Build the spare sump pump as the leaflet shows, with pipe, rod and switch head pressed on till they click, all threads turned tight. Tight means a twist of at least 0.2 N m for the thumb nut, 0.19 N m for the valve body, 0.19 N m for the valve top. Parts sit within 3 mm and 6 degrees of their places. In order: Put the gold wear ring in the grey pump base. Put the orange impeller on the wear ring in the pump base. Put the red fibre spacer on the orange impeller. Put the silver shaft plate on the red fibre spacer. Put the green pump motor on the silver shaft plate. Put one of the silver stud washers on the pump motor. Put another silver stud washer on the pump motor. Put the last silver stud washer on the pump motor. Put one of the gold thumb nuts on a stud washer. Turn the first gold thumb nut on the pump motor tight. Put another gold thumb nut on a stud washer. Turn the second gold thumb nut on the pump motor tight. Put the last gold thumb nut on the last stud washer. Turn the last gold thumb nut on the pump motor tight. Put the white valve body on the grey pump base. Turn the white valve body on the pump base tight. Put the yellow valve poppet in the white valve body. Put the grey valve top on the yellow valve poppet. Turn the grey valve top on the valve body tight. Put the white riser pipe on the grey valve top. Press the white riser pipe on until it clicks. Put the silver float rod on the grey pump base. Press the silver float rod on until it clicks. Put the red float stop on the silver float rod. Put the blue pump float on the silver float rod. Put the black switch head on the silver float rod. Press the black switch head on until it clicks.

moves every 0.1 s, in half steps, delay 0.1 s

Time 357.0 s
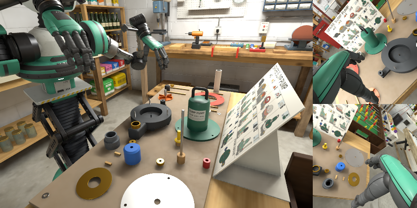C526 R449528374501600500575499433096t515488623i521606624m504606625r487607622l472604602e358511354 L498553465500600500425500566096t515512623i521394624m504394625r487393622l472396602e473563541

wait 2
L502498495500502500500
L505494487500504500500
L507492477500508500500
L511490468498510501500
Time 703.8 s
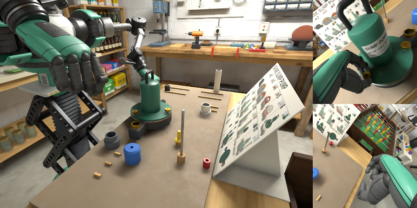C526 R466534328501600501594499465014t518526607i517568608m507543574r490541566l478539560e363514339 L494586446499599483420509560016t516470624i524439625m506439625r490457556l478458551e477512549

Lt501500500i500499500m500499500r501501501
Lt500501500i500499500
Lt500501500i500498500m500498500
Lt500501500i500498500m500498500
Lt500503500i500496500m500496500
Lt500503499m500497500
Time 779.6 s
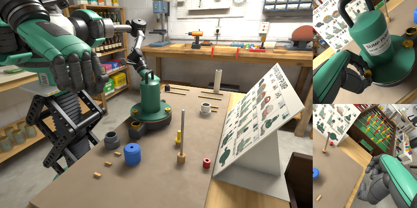C526 R467533329501600500594499465014t518526607i517568608m507543574r490541566l478539560e363513339 L495587447498598482420509559014t518468623i524436625m506442623r490458556l478458551e476515551

Lt498472488i497516494m500504498r500498499
Lt498478492i498512496r500499500
Lt499492498i499504499m500501500
Lt501501500i501500500m501500500r500501500
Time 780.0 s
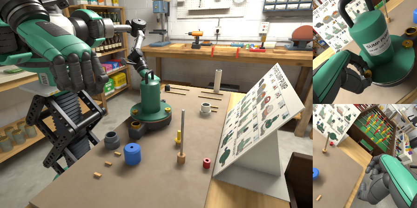C526 R467533329501600500594499465014t518526607i517568608m507543574r490541566l478539560e363513339 L494587447498598482420509559015t517469624i523436625m505441623r490457556l478458551e476515551

Lt501501500i501499500m500499500r500501500
Lt501501500i501498500m500498500
L497500496500502500500t501501500i500497500m500497500
Li500498500
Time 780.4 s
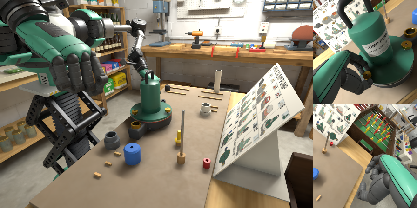C526 R466534328501600501594499465014t518526607i517568608m507543574r490541566l478539560e363513339 L494587446498598482420509560021t517472624i524434625m506439623r490458556l478458551e476515550

Lt501500499
L498500500500496500500
L498500500500470500500e511504478
L500500502500442500500
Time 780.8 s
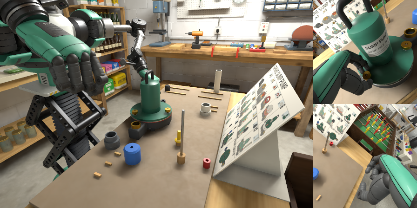C526 R466534328501600501594499465014t518526607i517568608m507543574r490541566l478539560e363513339 L494587446500598482415509552022t517473623i524433625m506437623r490458556l478458551e477515549

L500498500500428500500
L498498500500430500500t498503501i500502500m500499502r500502510l501503509e527514427
L498498500500456498500i500504500m500501502
L500498500502484498500
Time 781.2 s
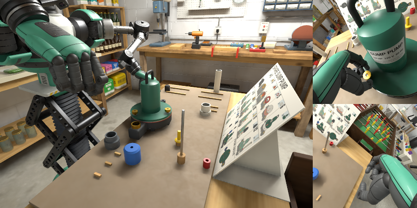C526 R466534328501600501594499465014t518526607i517568608m507543574r490541566l478539560e363513339 L494587446508598483401510510024t516475624i524435625m506437625r490460564l479461558e482518538

L500500500502496500500i499504500m500504500l500500502
Li499504500m500505500
Li500504500
Lt500492499i500503499m500503499
Lt502475493i498510496m500510494r500499498l500500498
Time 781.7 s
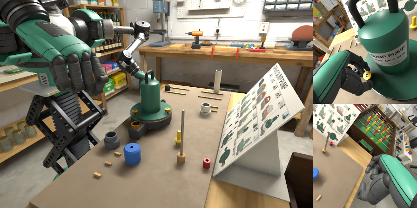C526 R467534328501600501594499465014t518526607i517568608m507543574r490541566l478539560e363513339 L494587446508598484401510508021t516476624i524439626m506440626r490460566l479461560e482518536

Lt504462484i497517492m499517490r500500497l501500497
Lt504460481i496520491m499519489
L500498500500504500500t504460481i496522491m499521489r500500497l501499497
L502498502500520500500i496522490m501519490r500500497
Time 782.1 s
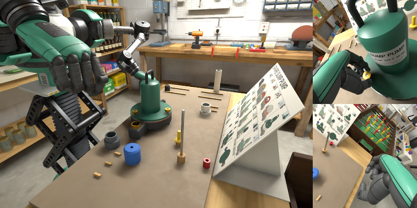C526 R466534328501600501594499465014t518526607i517568608m507543574r490541566l478539560e363513339 L494587446508598484401509509014t516470623i523440625m504442624r490460563l479461557e482518537

L502498502500538500500i498523490l500500498
L502498502500548500500m501517491r500500497l500500498
L500498502500550500500t502461480i501525489l500500498
L500498502498550500500
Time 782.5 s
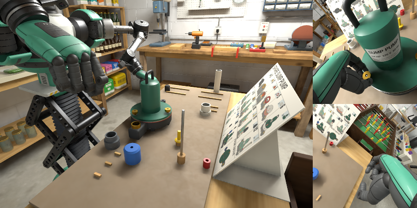C526 R466534328501600501594499465014t518526607i517568608m507543574r490541566l478539560e363513339 L494587446503598483407509537012t519470624i517439625m501446623r490460560l479460554e478516546

L500498500498546500500t498462480m504513493r500499498l500499498
L500496498498528500500t495463481
L500496498500510500500t492463481m504511494r500499498e499490504
Le502492498
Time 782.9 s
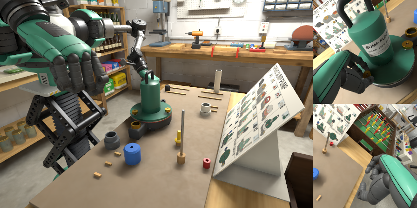C526 R467534329501600501594499465014t518526607i517568608m507543574r490541566l478539560e363513339 L494588446498598482420509559010t523468623i522438626m501448622r490459558l478459552e476515550

L497496496500502500500t490463481r500499499l500499499
Lt494469487i498520492m499508496
Lt502489497i499507498m498503498
Lt510500500i499499500m498500500r500501501l500501501
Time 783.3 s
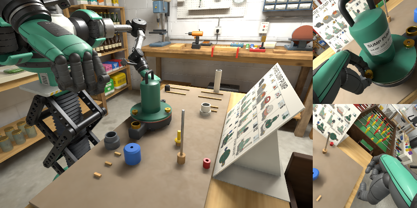C526 R467533329501600500594499465014t518526607i517568608m507543574r490541566l478539560e363513339 L495588447498598482420509559011t516469623i525439626m506448623r490458556l478458551e476514551

Lt509501500i499499500m499498500
Lt508501499i499498500m500497500
Lt504500499i499498500m500497500
Lt501503499i499495499m500492500r500500501l501500501
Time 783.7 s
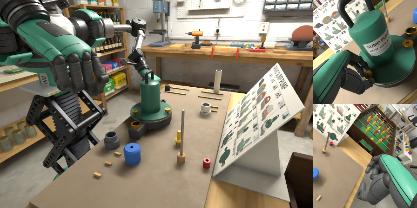C526 R467533329501600500594499465014t518526607i517568608m507543574r490541566l478539560e363513339 L495587446498598482420509560018t524473624i523436626m505444624r490460557l478459552e476514550

Lt495505501i500494500m501488501r500500503l500500503
Lt493503501i501496500m501486501r500501504l500501503
Lt493501501m502491501r500500506
Lt495499501m501498501l500500502
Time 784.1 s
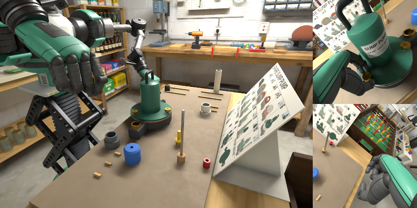C526 R466534328501600501593499465014t518526607i517568608m507543574r490541566l478539560e363513339 L494587445498598482421509560031t519477624i523431626m506430625r491460561l478460555e476514550

Lt497499500l501500502
Lr500500502
Lm500501500l500500502
Ll500500502
L500500502500496500500t499498500i500502500m500502500l500501502
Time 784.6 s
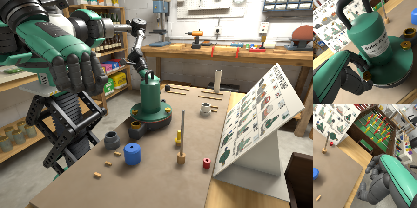C526 R466534328501600501594499465014t518526607i517568608m507543574r490541566l478539560e363513339 L494587446498598482421509560030t515476624i524431626m506430625r491460565l478460558e476514550

L500500502500472500500t500494499i500504499m500503499
L498500502500444500500t500498500i500502500m500502500
L498500502500432500500e526514444
L498500500500434500500t500502500i500502500m500502500
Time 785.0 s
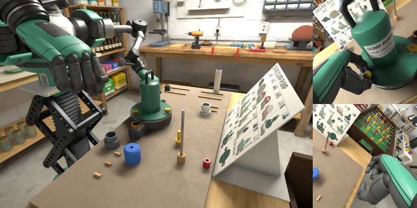C526 R466534329501600500594499465014t518526607i517568608m507543574r490541566l478539560e363514339 L494587446503598482407509536024t515473624i524434625m506433625r491460566l478461559e479517544

L500498498500458498500i500506500m500505500
Lt500501500
Li500505500m500505500
Li500506500m500505500
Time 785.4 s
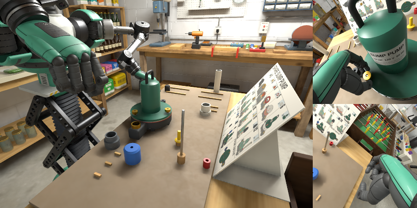C526 R467534328501600501594499465014t518526607i517568608m507543574r490541566l478539560e363514339 L494587446508598483401510512022t515475624i524438626m506437625r491460566l478461559e482518538

Li500501500m500505500
Lm500505500
Lt501487497i498508497m499505497r499500499
Lt503473492i497515495m499511494r499500497l501499498
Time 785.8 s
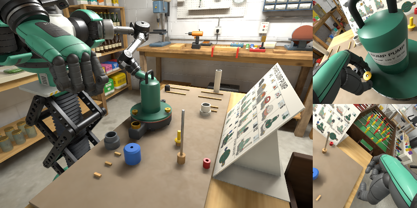C526 R467534328501600501594499465014t518526607i517568608m507543574r490541566l478539560e363514339 L495587446508598483401510512018t515474624i524440626m506441626r490460566l478461559e482518538

Lt504464486i497520492m499516491r500500497
L498500500500504500500t503473490i497516494m500512494r500500497l501499497
L500500500500520500500t502477492i497514494m500510495r500500497
L500498500500536500500t501474490i495516493m499512494l500500498
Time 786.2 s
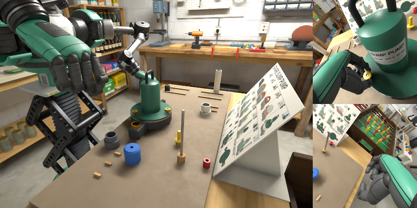C526 R467534328501600501594499465014t518526607i517568608m507543574r490541566l478539560e363514339 L494587446507598483402510518015t517472624i524441626m507442625r490460562l479460556e481518540

L500500500500544500500t501470488i496518492m499513493r500500497l500500498
L500500498500548500500t500467485i496520491m499515492l500500498e482486541
L498498498500548500500t499467486m499514493r500499497l500499498
L495498497500544500500t497467486l500499498
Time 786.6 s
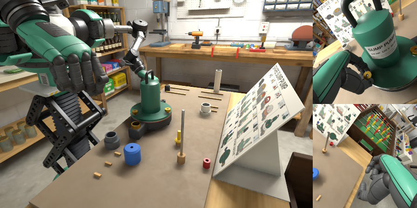C526 R467533328501600501594499465014t518526607i517568608m507543574r490541566l478539560e363513339 L495587446501598482414509550015t521471624i521440626m507443624r490460559l479460554e477515548

L495498497498528500500t494468486r500499498l500499498
hold
Lt494467485i499521491m499511494r500499499l500499498
L493498495
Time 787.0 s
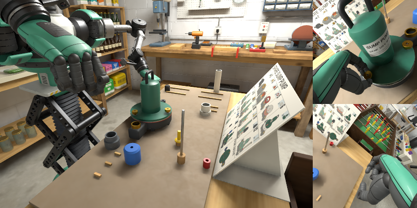C526 R467534329501600501594499465014t518526607i517568608m507543574r490541566l478539560e363513339 L495587446499598482420510560014t515470624i520439626m506444624r490459557l478458551e476515551

Lt499476491i500518493m499508496l500500499
Lt500492498i501506498m500503499l500500501
Lt501501500i500499500m501500500r500501500l500501501
Lt501501500m501498500
Lt501501500i499498500m501498500
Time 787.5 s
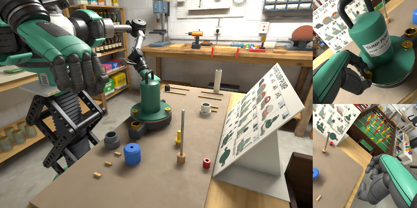C526 R467534329501600500594499465014t518526607i517568608m507543574r490541566l478539560e363513339 L495587446499598482420510560017t515473624i521438626m506443624r490459557l478459552e476515551

Lt501501500i499498500m500498500
Lt501504500i500495500m500494500r500500502l501500501
Lt500503500i501496500m500492500r500500504l501502503
Lt500501500i502497499m500492500r500501503l501501505
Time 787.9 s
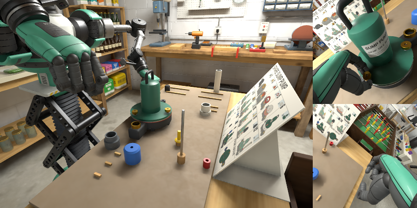C526 R466534328501600501594499465014t518526607i517568608m507543574r490541566l478539560e363513339 L494587445498598482421510560024t516475624i520434626m506437625r490459558l478459552e476515550

Lt499498501i502499500m500496501r500501506
L500500502502494500500i502500500m500500501l500500502
L501502504502470500500r500499503l500500502
L501502504500446500500t500499500r500500502e519510463
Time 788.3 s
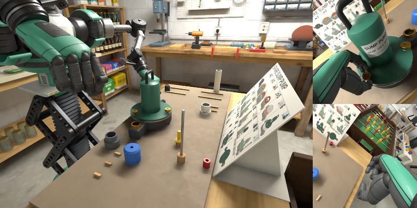C526 R466534328501600501594499465014t518526607i517568608m507543574r490541566l478539560e363513339 L494587446499598482418509556027t515474625i523433626m506432625r490460564l478460557e477516549

L500500502500434500500r500500502l500500502
L500500500500434500500t500496500i500504500m500503500l501501502
L498500498500458500500t500494500i500506500m500506500
Lt500499500i500506500
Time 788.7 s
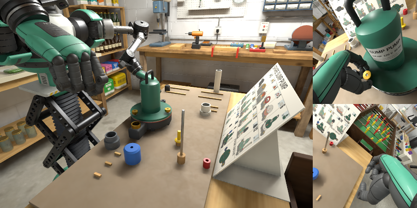C526 R466534328501600501594499465014t518526607i517568608m507543574r490541566l478539560e363513339 L494588446506598483402509515023t515473625i523435626m506434626r491460566l479461559e481519539

Li500506500m500506500
Lt501496499i500502499m500501499
Lt502481495i499507497m499506497r500499498l500499499
Lt503468489i498513495m499512494r500500497l500500497
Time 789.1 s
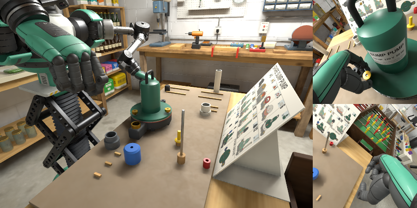C526 R467534328501600501594499465014t518526607i517568608m507543574r490541566l478539560e363513339 L494588446507598483401509512019t515473625i524439626m506438626r491460566l479461559e482519538

Lt504461483i497518493m499516492
L502498502500502500500t504463483r500500497l501500497
L504498501500524500500i496519492m499516492r500500497e491488524
L504498499500544500500l501499498
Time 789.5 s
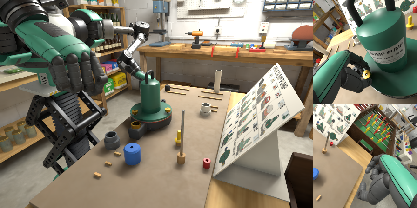C526 R466534328501600501594499465014t518526607i517568608m507543574r490541566l478539560e363513339 L494588446506598483402509515014t516469624i524439625m506439625r491460562l479461556e481518540

L504498499500534498500t502464483m500515493r499500497l500500498
Li497520492l500500498
hold
Lt498464483m501513494r500499497l500499498
